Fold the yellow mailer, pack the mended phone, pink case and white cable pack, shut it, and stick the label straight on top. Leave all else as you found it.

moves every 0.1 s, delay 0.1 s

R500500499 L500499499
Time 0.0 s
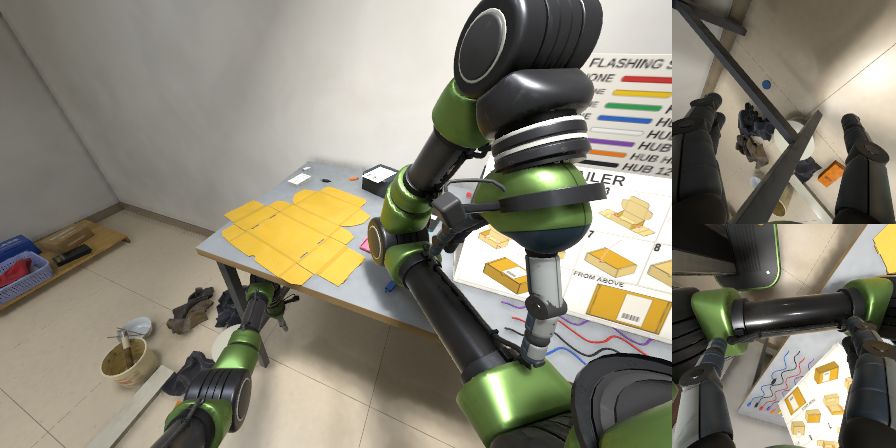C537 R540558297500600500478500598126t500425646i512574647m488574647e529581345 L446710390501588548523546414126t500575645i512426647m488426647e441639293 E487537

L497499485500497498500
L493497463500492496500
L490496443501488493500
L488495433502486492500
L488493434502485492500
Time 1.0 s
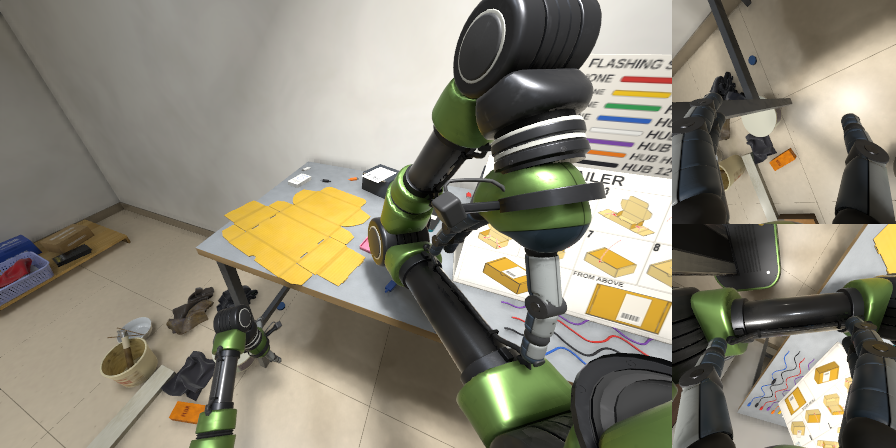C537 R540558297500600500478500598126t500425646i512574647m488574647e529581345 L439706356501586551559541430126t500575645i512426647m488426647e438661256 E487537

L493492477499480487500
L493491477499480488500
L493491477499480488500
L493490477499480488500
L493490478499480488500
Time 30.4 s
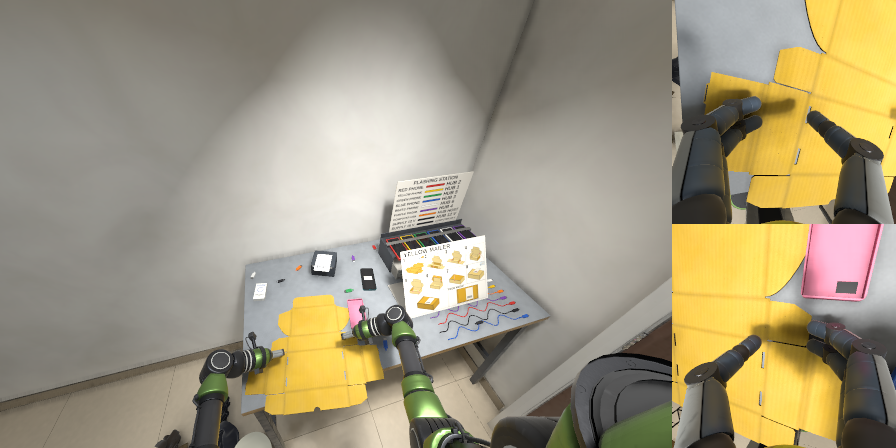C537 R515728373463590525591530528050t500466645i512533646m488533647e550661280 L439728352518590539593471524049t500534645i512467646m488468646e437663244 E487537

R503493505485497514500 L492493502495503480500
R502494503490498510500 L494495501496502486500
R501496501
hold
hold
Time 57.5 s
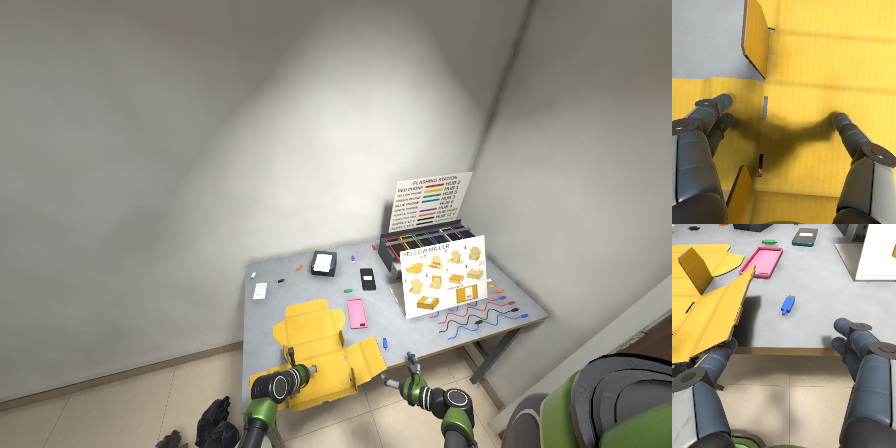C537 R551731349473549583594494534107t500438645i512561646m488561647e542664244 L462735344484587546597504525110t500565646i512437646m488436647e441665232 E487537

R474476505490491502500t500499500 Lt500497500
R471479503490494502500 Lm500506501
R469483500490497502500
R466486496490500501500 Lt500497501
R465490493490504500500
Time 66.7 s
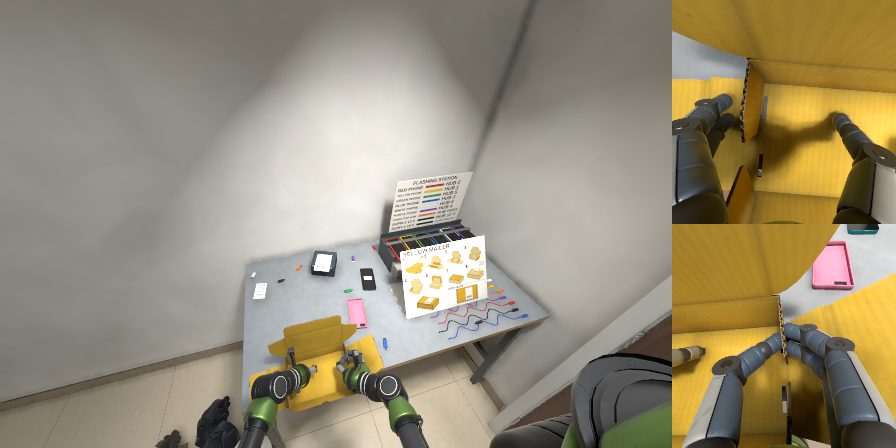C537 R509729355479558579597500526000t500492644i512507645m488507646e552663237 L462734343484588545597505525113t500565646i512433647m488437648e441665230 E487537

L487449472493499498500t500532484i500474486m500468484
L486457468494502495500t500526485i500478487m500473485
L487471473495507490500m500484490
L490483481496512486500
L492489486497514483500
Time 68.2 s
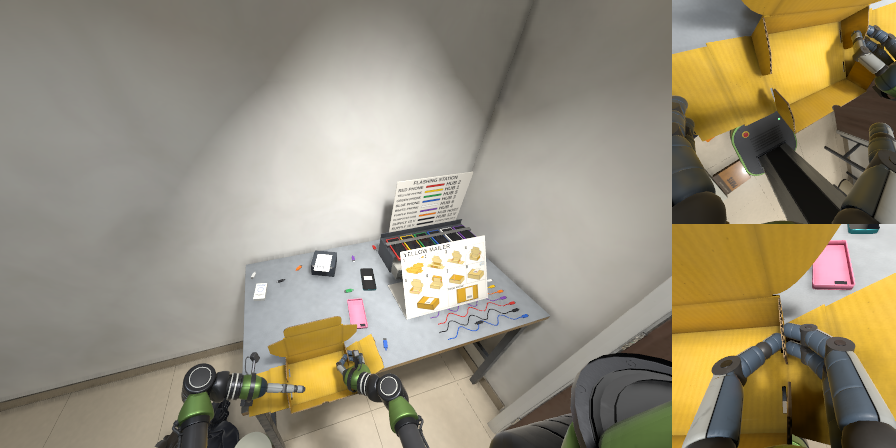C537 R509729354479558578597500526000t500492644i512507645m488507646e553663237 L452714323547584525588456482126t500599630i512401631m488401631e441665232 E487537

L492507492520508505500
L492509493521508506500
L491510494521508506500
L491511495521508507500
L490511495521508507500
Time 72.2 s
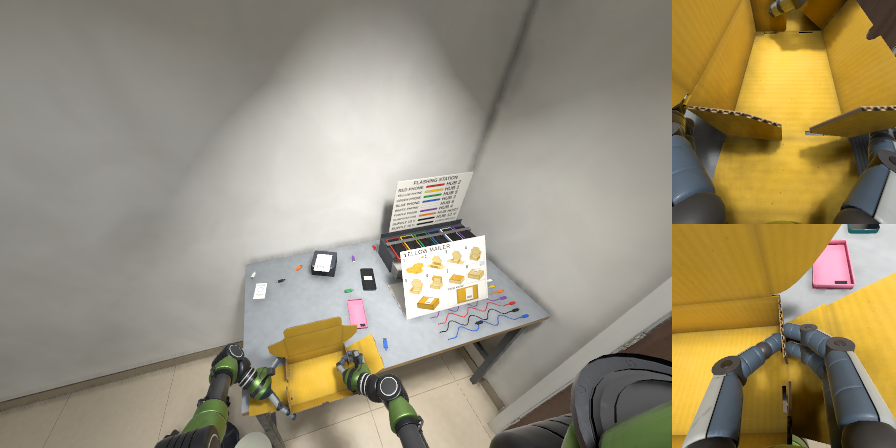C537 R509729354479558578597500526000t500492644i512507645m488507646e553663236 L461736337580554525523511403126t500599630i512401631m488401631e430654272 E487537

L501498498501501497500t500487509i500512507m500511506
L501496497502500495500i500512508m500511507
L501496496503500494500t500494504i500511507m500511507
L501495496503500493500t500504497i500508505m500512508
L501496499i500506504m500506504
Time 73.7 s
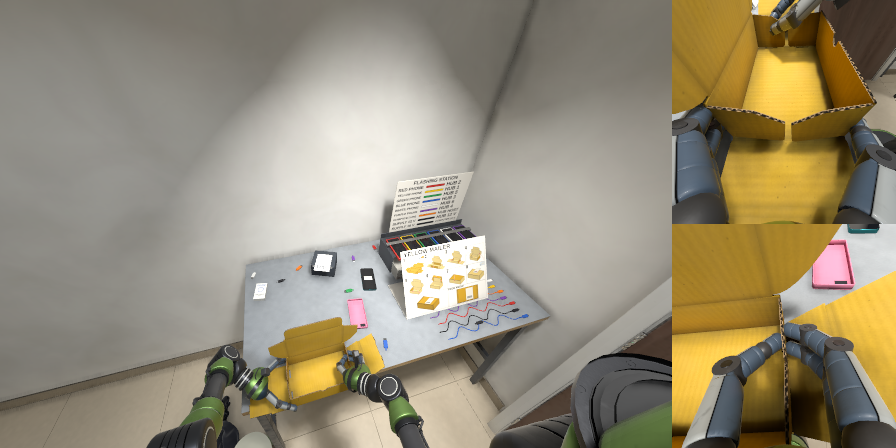C537 R509729354479558578597500526000t500492644i512507646m488507646e553663236 L460733336585546525523511403126t500580641i512430645m488433647e428652274 E487537

Lt500487506i500508503m500509502
Lt500488506i500507503m500508502
L502500501t500489505i500507502m500507501
Lt500489505i500506502m500506501
Rt500511495i500491496 Lt500489505m500505501
R501500499500500500500
hold
Lt500489505
R500500499
Rt500510496i500492496m500486492 Li500505502
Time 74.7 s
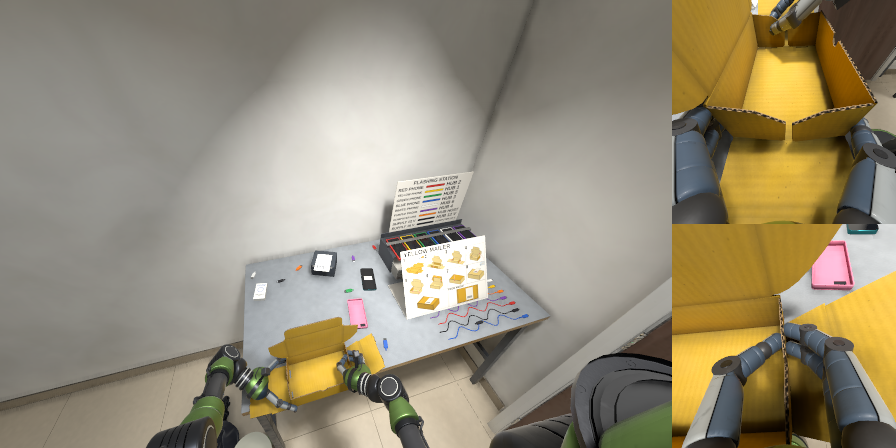C537 R509729354479558579597500526000t500492644i512507646m488507646e553663236 L460733336585546525522511403126t500582641i512429645m488432646e428652274 E487537

Rt500505499i500496499m500493497 Lt500490504m500504501
Rt500499500i500501500m500501500
Rt500498500i500502500m500502500
Rt500497500i500503500m500503500 Lm500504501
R500500500t500496500i500504500m500503500
Rt500491500i500510500m500509500
hold
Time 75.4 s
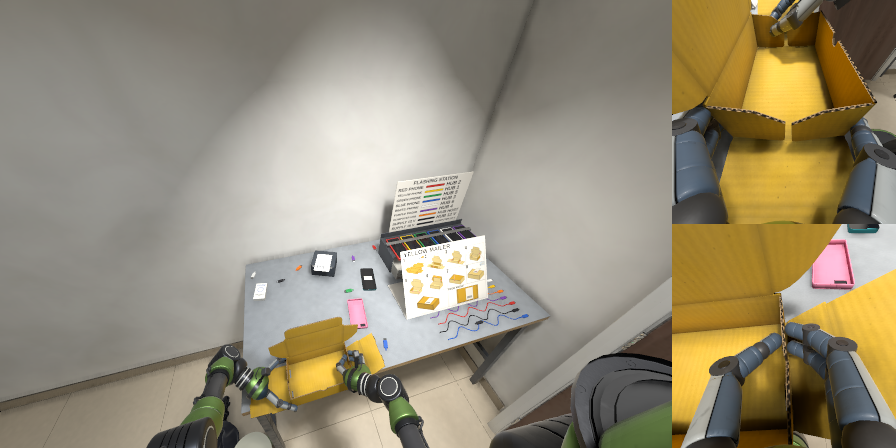C537 R509729354479558578597500526006t500488645i512511647m488511646e553663236 L460733337585546525523511403126t500581641i512428645m488432646e428652274 E487537

Li500505502
Rt500497500i500503500
Lm500504501
R502492496497500500500
R504481491494500499500
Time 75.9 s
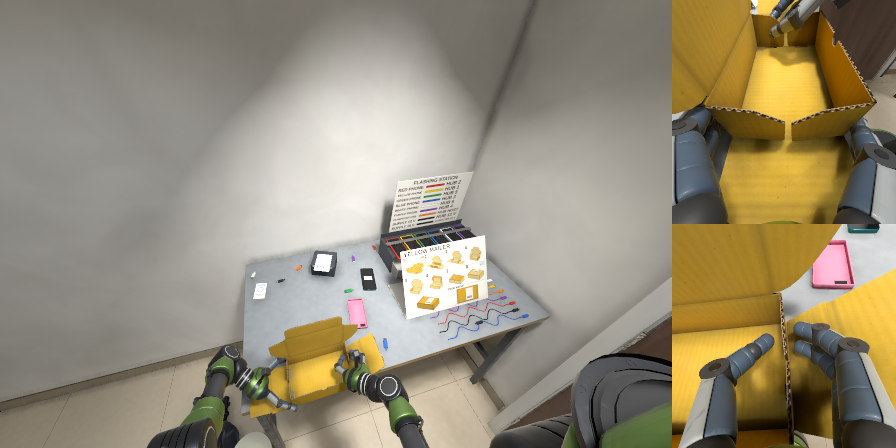C537 R509729354479559578597500526021t500480645i512519647m488518646e553663236 L460733337585546525523511403126t500581641i512428645m488431646e428652274 E487537

R505470486492500498500
R506464485492500498500t500497500i500502500m500503500
R518468493494499498500t500489500i500511500m500511500
R536476506496496499500t500481500i500519500m500519500
R551483517498493499500t500475500i500525500m500525500
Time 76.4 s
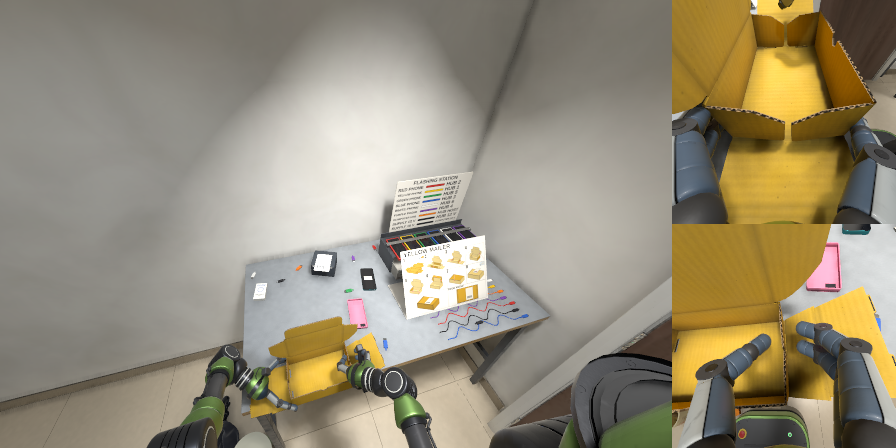C537 R515717350479567571596501527039t500471645i512527647m488527646e551662231 L460733337585546525523511403126t500581642i512428645m488431646e428652275 E487537

R557486522499492499500t500473500i500528500m500528500
R559487523499492499500t500476500i500525500m500525500
R559488523499492499500
R556491525499490499500
R550495528500487499500
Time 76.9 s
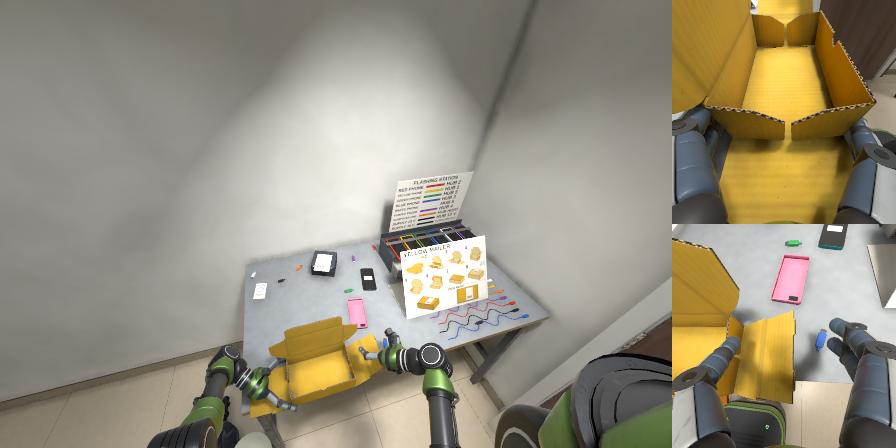C537 R539711360471568567592500539101t500440645i512559647m488558647e547665247 L460733337585546525523511403126t500581642i512428645m488431646e428652274 E487537

R542502531501483499500
R535508533503481499500
R527520528503483500500
R520533521502488500500
R512532511
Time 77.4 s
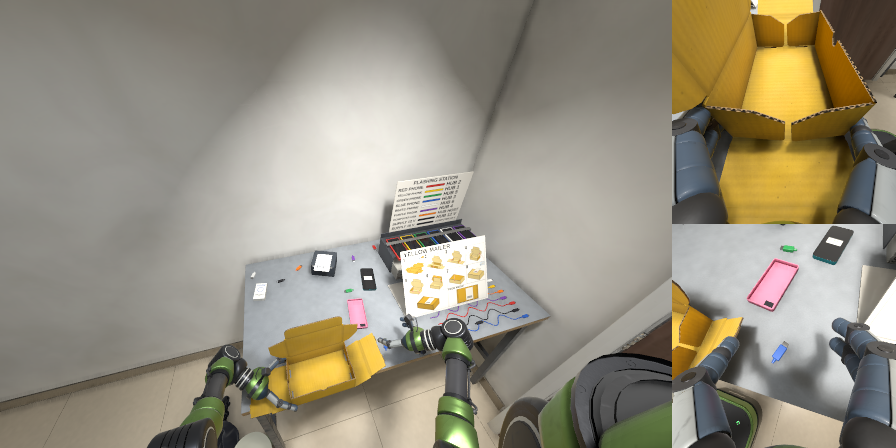C537 R553717372456566560580499560102t500440645i512559647m488559647e557663271 L460733336585546525523511403126t500581641i512428645m488431646e428652274 E487537

R506520504
hold
R500501499
hold
hold
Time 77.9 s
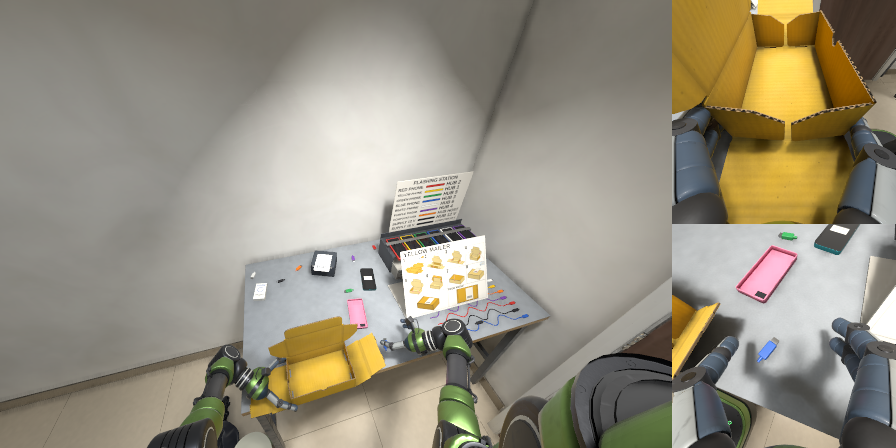C537 R555722373455567560579498561102t500440645i512559647m488559647e559662275 L460733336585546525523511403126t500581642i512428645m488431646e428652274 E487537

hold
hold
R499499499
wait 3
R488501498500499500500
R475502498500498501500t500502500i500497500m500498500
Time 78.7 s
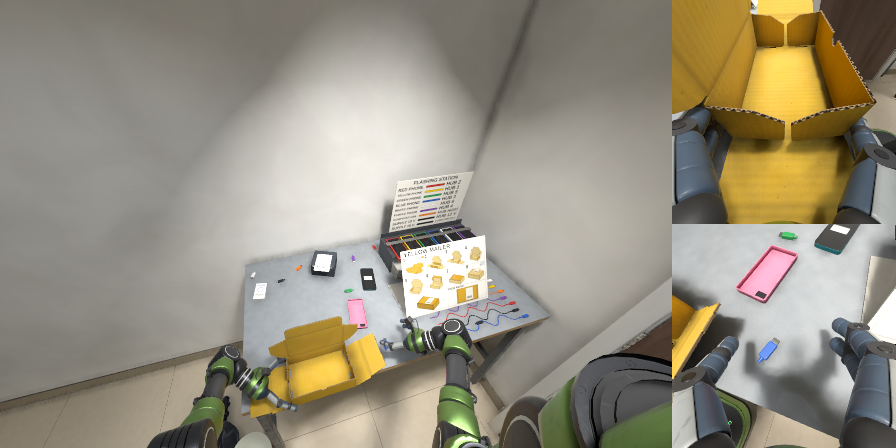C537 R554723373455567560579498561102t500440645i512559647m488559647e559662274 L460733336585546525523511403126t500581642i512428645m488431646e428652274 E487537

R466502495499499501500t500505501m500496501
R464499492499501502500t500503500i500498500m500497500
R465493489498504503500t500504500i500496500m500496500
R466488487498506504500t500509501i500493501m500493501
R467486485498509505500t500522500i500483501m500484501
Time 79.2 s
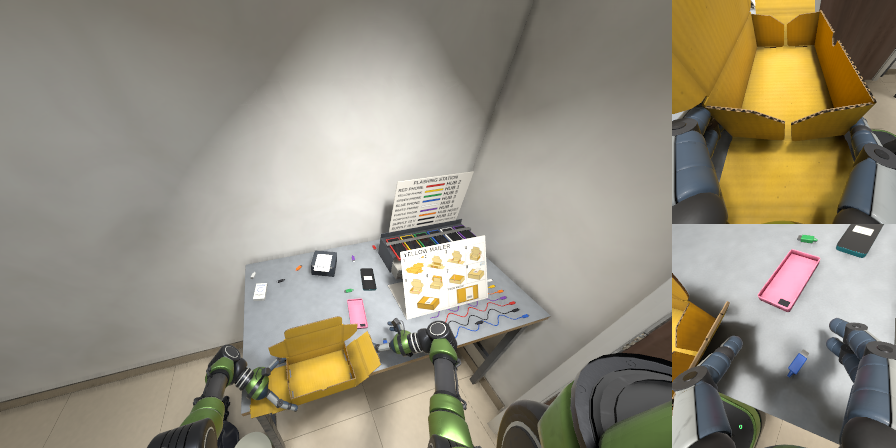C537 R541722371455567559580501560094t500444646i512556647m488555647e555663270 L460733336585546525523511403126t500581642i512428645m488431646e428652274 E487537

R467488483499511506500t500525499i500481500m500481500
R468490482499515507500t500528495i500477498m500477498
R468492482499519507500t500527492i500475495m500475495
R468495482498521507500t500489501i500502500m500503500
R467497483497522506500t500478503m500510501
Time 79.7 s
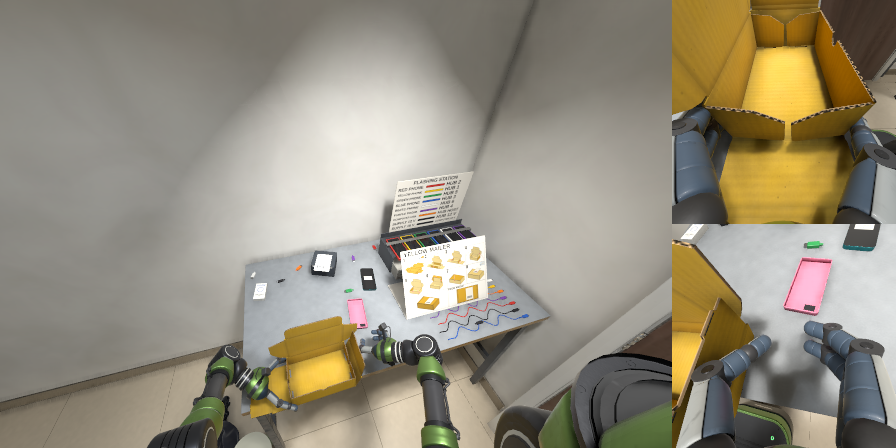C537 R525718364464565567591511539028t500480642i512526645m488525645e549665250 L460733336585546526523511403126t500581642i512428645m488431646e428652274 E487537

R466499485496521506500t500471504
R466500487496520505500t500481500i500506500
R476501491497514504500
R486501494
hold
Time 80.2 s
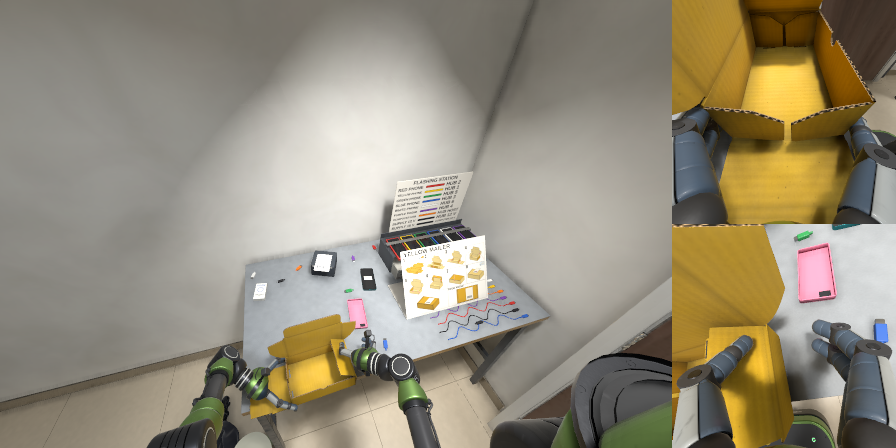C537 R514717359477566571597519514068t500453645i512539647m488539647e550664238 L460733337585546526524511404126t500581642i512426644m488431645e428652274 E487537

Rt500496500
R500501499t500498500
Rt500500501
Rt500501501
Rt500503500
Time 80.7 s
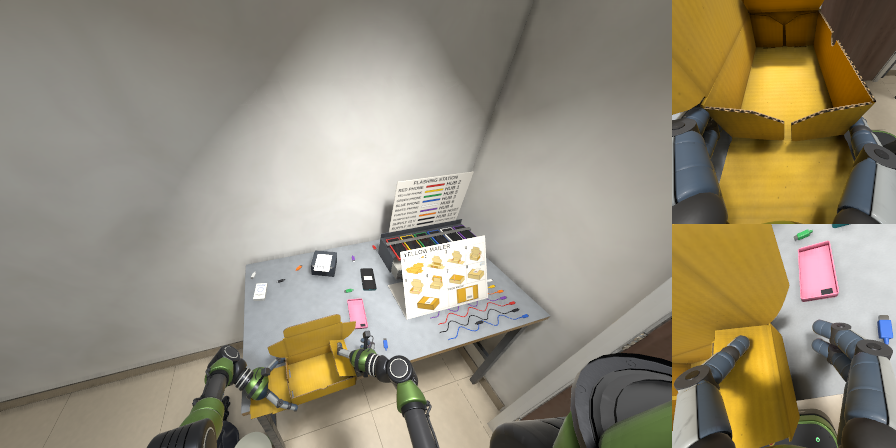C537 R514717359476566571597519514069t500452646i512539647m488539647e551664238 L460733337585546526524511404126t500581642i512426644m488431645e428652274 E487537

Rt500504500
Rt500505500
Rt500505500
Rt500505500
hold
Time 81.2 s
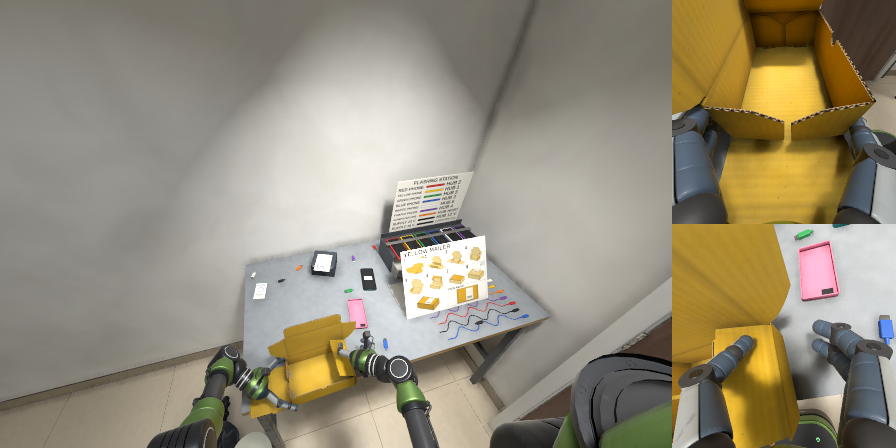C537 R514717359476566571597519514064t500458646i512539647m488539647e551664238 L460733337585546526524511403126t500581642i512426644m488431645e428652274 E487537

Rt500503500
hold
R500502500t500505500i500496500m500496500
R493504500499496502500t500505500i500495500m500495500
R485507500498491506500t500505500i500495500m500495500
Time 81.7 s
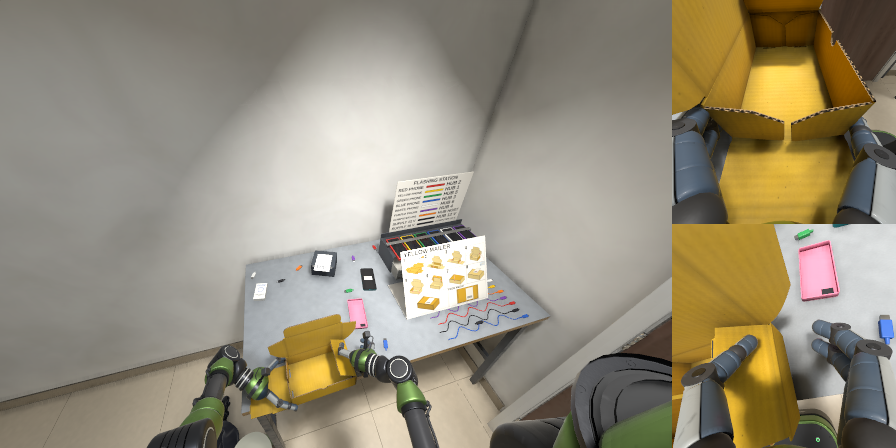C537 R513718359475566571597520515056t500464645i512537647m488537647e551664238 L460733337585546526524511403126t500581642i512426644m488431645e428652274 E487537

R479510500498488509500t500504500i500495500m500495500
R478511500498487509500t500501500i500497500
R479513499499490501500t500497501i500499500m500499500
R482514497500494492500t500501501i500496500m500496500
R487516496501497485500t500503500i500497500
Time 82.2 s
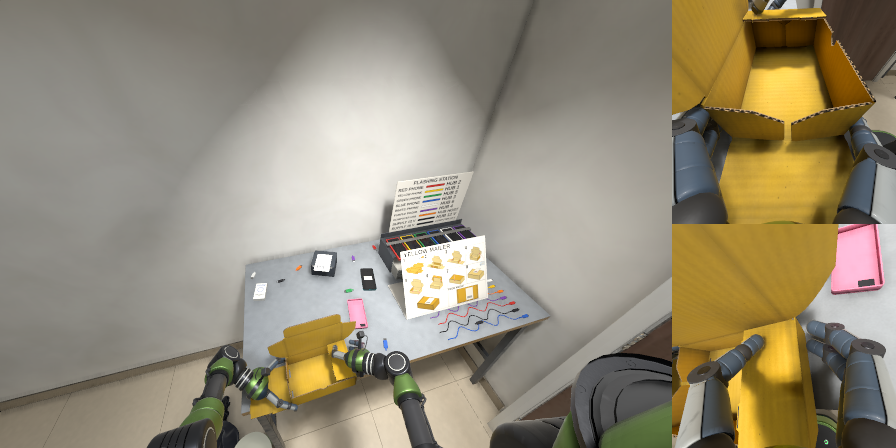C537 R505722359461565565592528528047t500468645i512533647m488532647e550664245 L460733337585546526524511403126t500581642i512426644m488431645e428652274 E487537

R493516497502499483500t500511498i500492499m500492499
R498518498503499483500t500520494i500486497m500483496
R501520499504499483500t500527489i500478494m500475493
R502520499505500483500t500522490i500478493
R502518498504500484500t500516494i500475492m500475493
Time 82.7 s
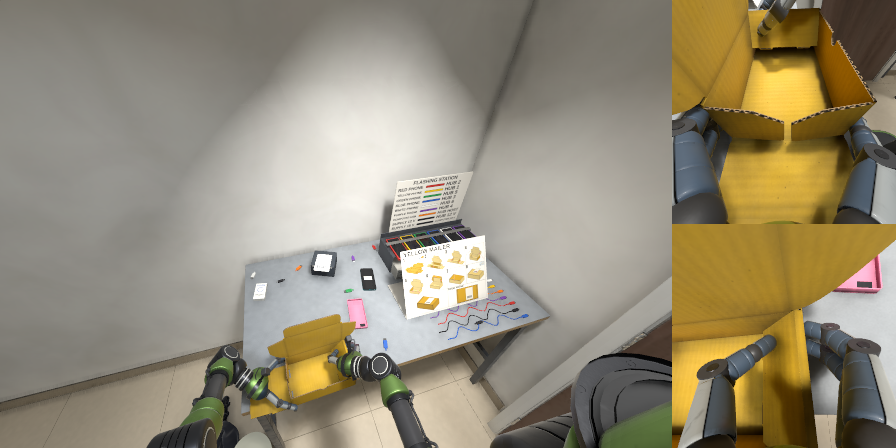C537 R503729359479570568596500529018t500490639i512524645m488525645e551665246 L460733337585546526524511403126t500581642i512426644m488431645e428652274 E487537

R500513497503499489500t500504500i500483496m500483496
R499509496500499495500t500500502i500482495m500484496
R500506496497499504500t500505498m500484495
R503503498495499510500t500508496
R504503498495499513500t500511495i500480494m500481494
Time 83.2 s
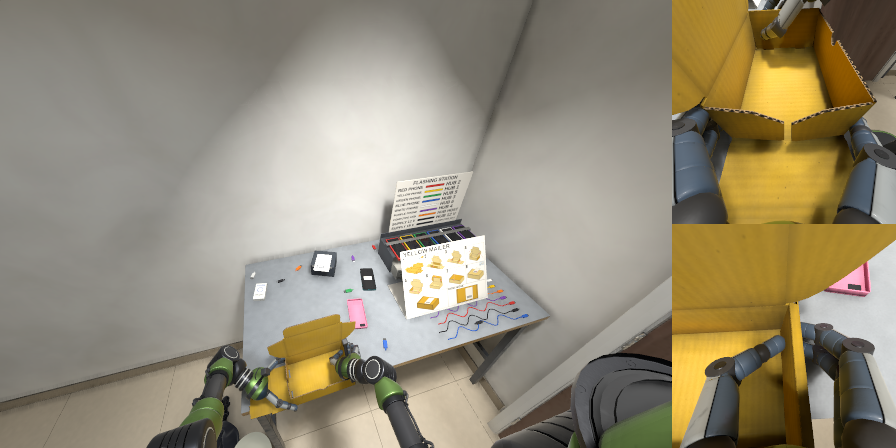C537 R505731360482570569595495529006t500495638i512518644m488518644e551665246 L459733337585546526524511404126t500581642i512426644m488431645e428652274 E487537

R505501499496500513500t500510496m500482494
R503501498497500509500t500510496m500482494
Rt500512494
Rt500514493i500485495
Rm500483494
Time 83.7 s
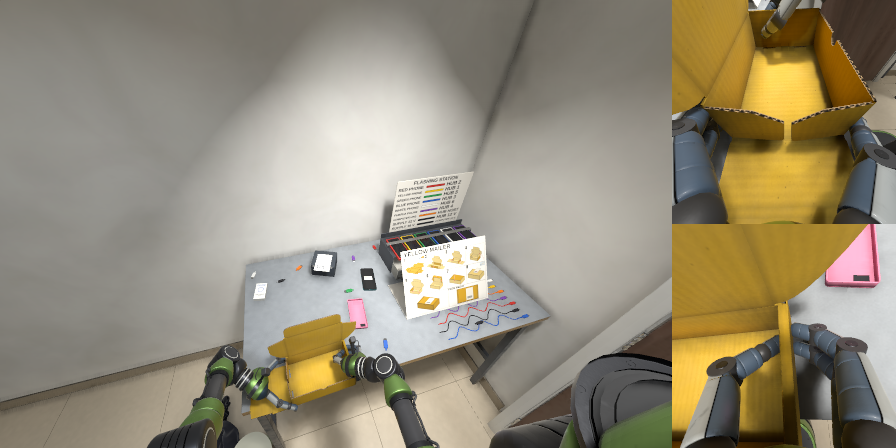C537 R506731360475570567595507529004t500494639i512514644m488515644e550665247 L460733337585546526524511403126t500581642i512426644m488431645e428652274 E487537

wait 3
Rt500511495i500488496m500485495 Lt500496502i500504501m500502501
Rt500509496i500490497m500487496 Lt500499500i500500501m500500501
Ri500491497m500488496 Lt500502499i500498500m500498500
Rt500508496i500492497m500489496 Lt500503498i500497500m500497500
Rt500508497 Lt500504497i500498500m500496499
Rt500507497i500493498m500490497 Lt500509494i500492496m500489497
Lt500511493i500489493m500485493
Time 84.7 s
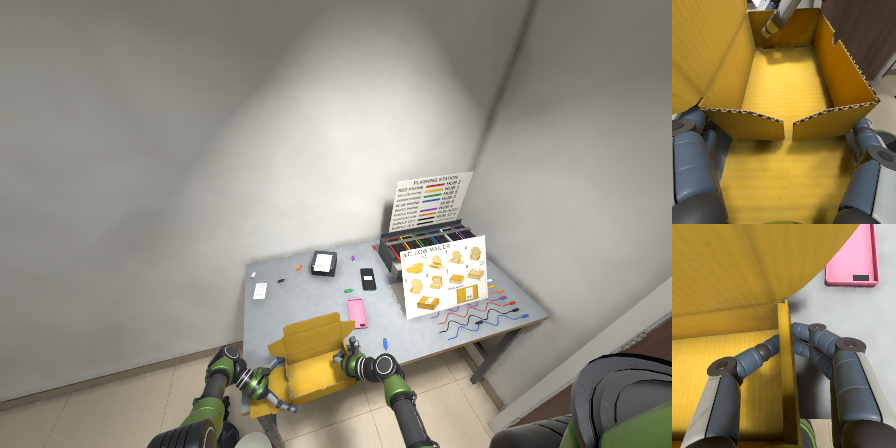C537 R506731360475570567595507529004t500493640i512514645m488515645e550665247 L460733337585546526524512404126t500585639i512420643m488426645e428652274 E487537

Lt500507496i500490494m500488494
Rt500508497i500492498m500489497 Lt500501500i500494496m500494496
Lt500496503i500499500
Lt500494504i500503502
hold
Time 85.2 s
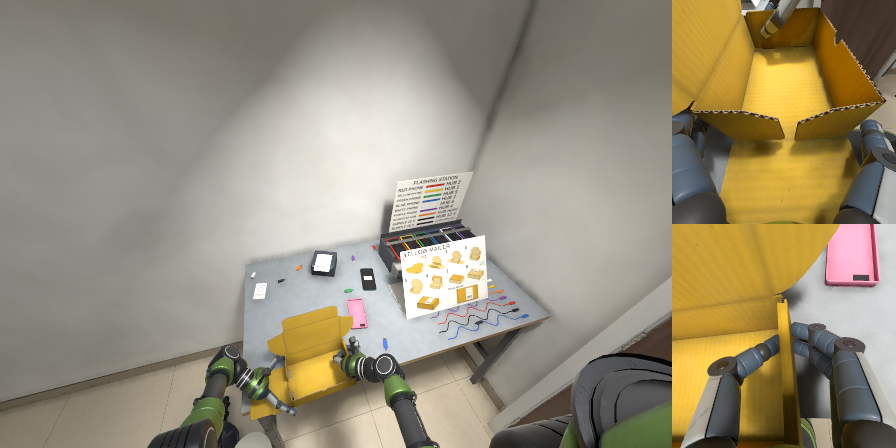C537 R506731360474570567595507529004t500493641i512514646m488515646e550665247 L460733337585546526523512403126t500590636i512410637m488414639e428652274 E487537

R500504499501500500500 Li500503502
R501506499504500499500 Li500502501
R501507499506500498500 Li500502501
R502509499507500497500 Li500502501
R502509499508500498500
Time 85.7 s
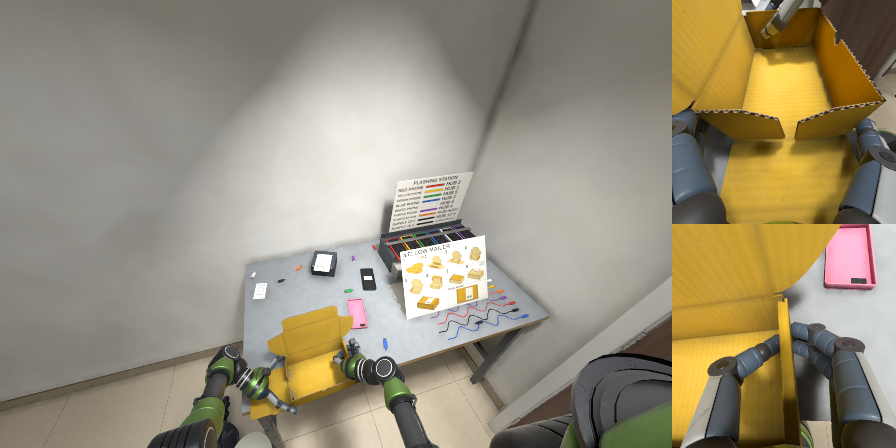C537 R506731360476566571595503530004t500493641i512514646m488515646e551665246 L460733337585546526523512403126t500587638i512413639m488413639e428652274 E487537

R502508499508500500500 Li500502501
R501507498507500502500
R501506498507500502500t500509496i500493498m500492497
R502506498507500502500
R502506498507500502500
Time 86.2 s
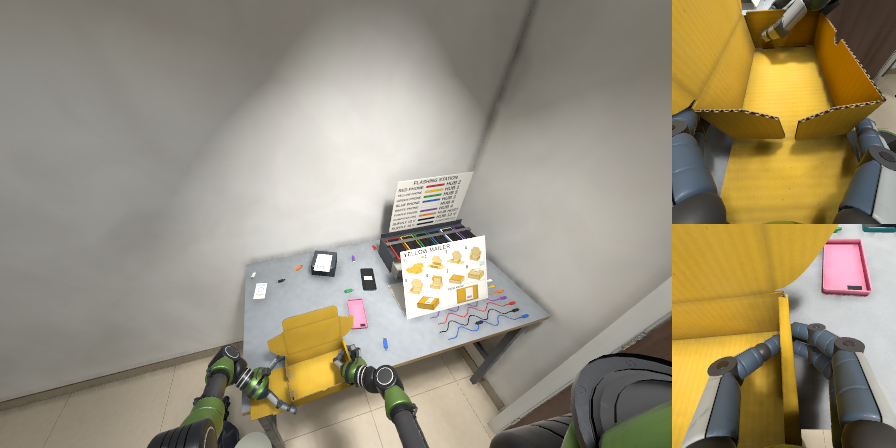C537 R506732360476558578596500530004t500493641i512514646m488514645e551664244 L460733337585546526523512403126t500587638i512414639m488413639e428652274 E487537

R502506498506500502500
Rt500508498i500489496m500489497
Lt500495503i500505503m500506503
Lm500506504
Lt500498502i500499500
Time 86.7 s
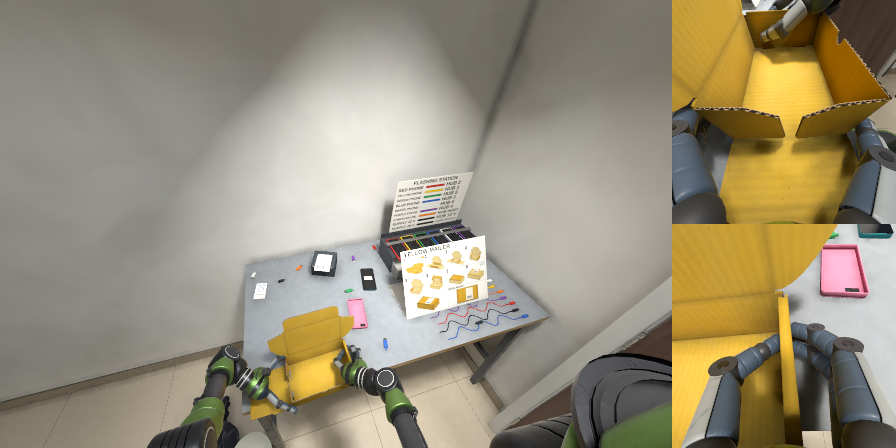C537 R507732360476556579596500529004t500492642i512513646m488513645e551664244 L460733337585546526523512403126t500586639i512415640m488416640e428652275 E487537

Lt500501499m500504502
Lt500497501i500503501m500501500
Lt500490504i500510504m500506502
Lt500483508i500515507m500510504
Lt500482507i500514506m500511504
Lt500481508i500514506m500511504
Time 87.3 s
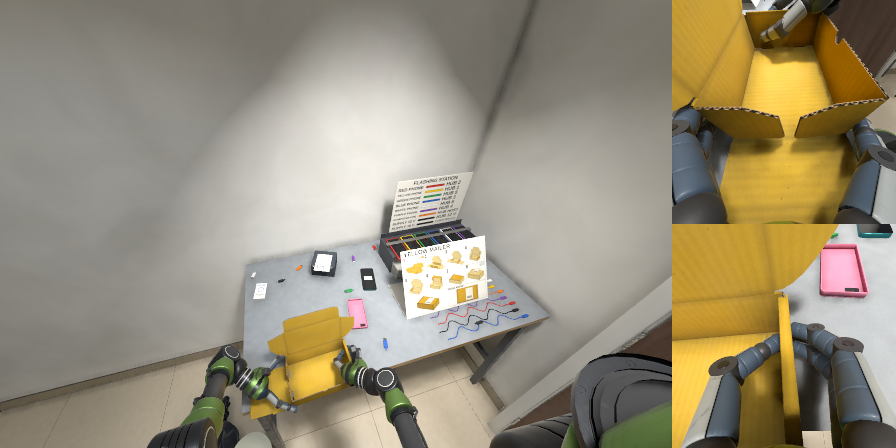C537 R507732360476556579596500529004t500492643i512514646m488513645e551664244 L460733337585546526523512403126t500583640i512418641m488424644e428652275 E487537

Lt500482507i500513505m500508503
Lt500479509i500516507m500513505
Lt500485507i500510506m500509504
Lt500488505i500507504m500506502
Lt500490504i500506503m500504501
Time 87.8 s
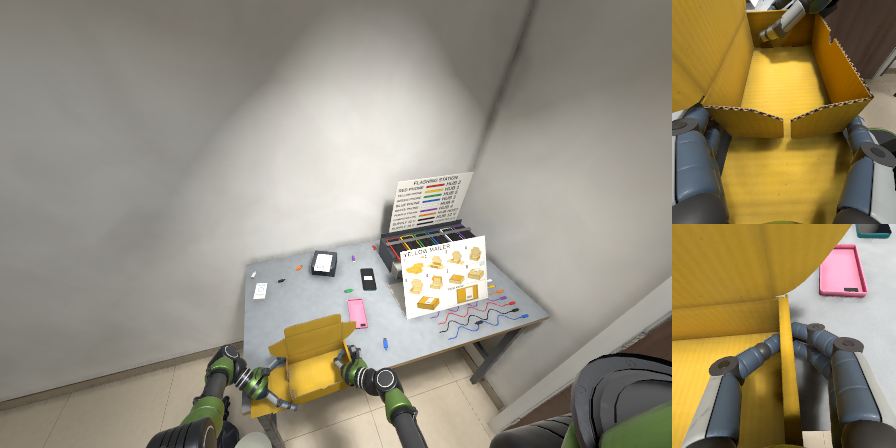C537 R507732360477556580596499528004t500492643i512514646m488513645e552664244 L460733337585546525522512403126t500579643i512424645m488430647e428652275 E487537

Lt500492504i500506503m500503501
Lt500493504i500505503m500502501
Lm500501501
Lt500493503i500505502
Lt500493503m500501500
Lm500501500
L501500500500500500500t500494503m500500499
hold
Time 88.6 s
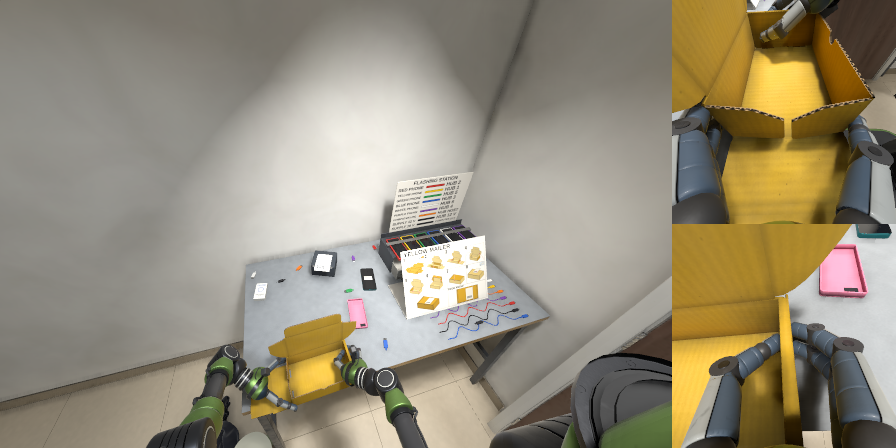C537 R507732360477556580596499528004t500492643i512514646m488513646e552664244 L460733337585546526523512403126t500581643i512422645m488429647e428652275 E487537

hold
Lm500500501
L501500500500500500500
hold
hold
hold
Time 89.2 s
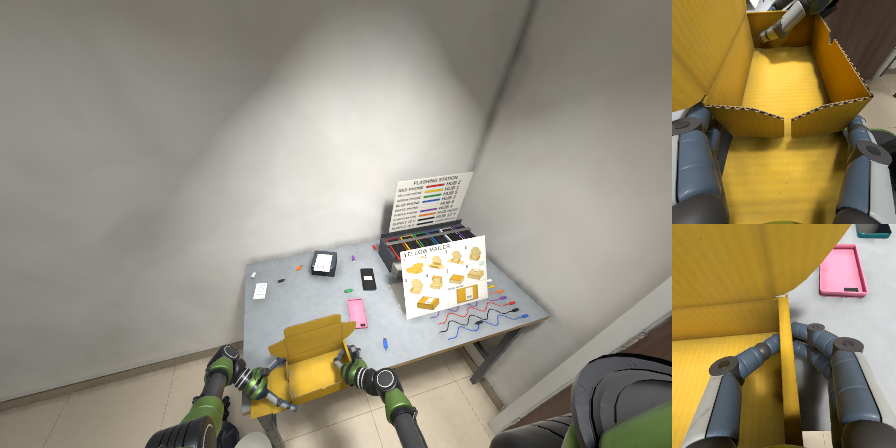C537 R507732360477556580596499528004t500492643i512514646m488513646e551664244 L459733337586545525522512403126t500580643i512422645m488428647e428652275 E487537

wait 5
R500505499500498501500t500512494i500487495m500487495 Lt500497501i500502501
R500504499495498500500t500519488i500481491m500481491 Lt500499500i500501500m500501500
R499503500491498499500t500520488i500480491m500480491 Lt500501499i500499499m500498499
R500502500489499498500t500521488i500479490m500478490 Lt500503499i500497499m500497499
L500499499t500504498i500496498m500495498
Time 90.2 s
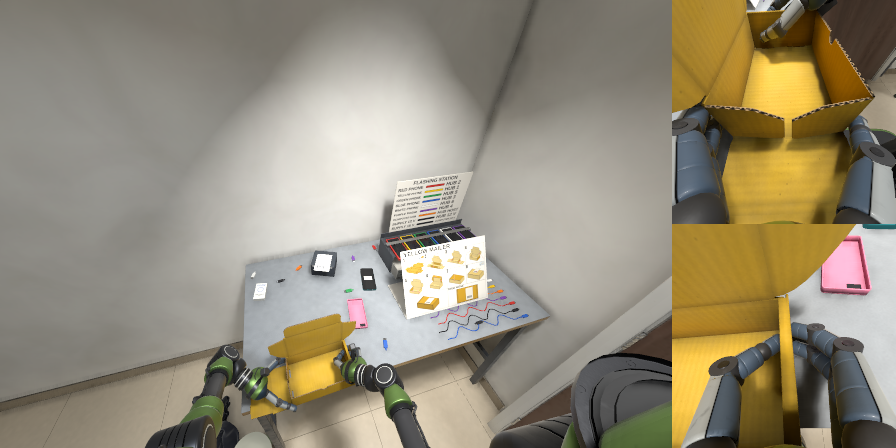C537 R507732360477562575596500529003t500493642i512513645m488513645e551664245 L459733337586545525522512403126t500582642i512421644m488428647e427652275 E487537

R500502499495500499500 L498499498t500506496i500493495m500491495
L490499495503497503500t500511491i500486490m500483489
L481497492506494506500t500509492i500490492
L474496488508492508500t500506495m500489492
L472493487509491509500t500501498
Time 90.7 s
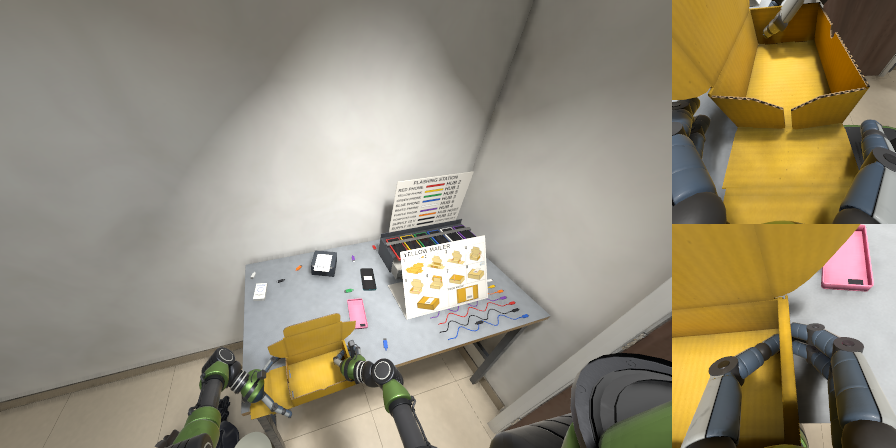C537 R507732360478566572596500529003t500493642i512513645m488513646e551664245 L455732335582548530526516405126t500593634i512409635m488411637e428655268 E487537

L473493486510491509500
L475493486509490509500t500496503i500504503m500504503
L480493486507489508500t500488509i500512509m500512509
L485493487504488506500m500511508
L489493487503487504500t500489508i500511508m500512508
